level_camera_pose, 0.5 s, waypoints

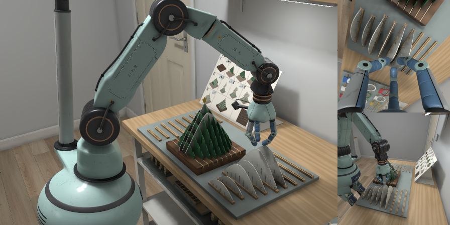R 278 627 1056, -1 100 1, 87 0 49, 19, tips 0 -18 147, 15 9 147, -15 9 146. Base. Camera 797, -2 43 90, 100 5 0
R569657514499600501587500549019t500500500i500500500m500500500 B500500500

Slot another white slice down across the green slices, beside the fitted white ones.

R570659514500600500587500550019
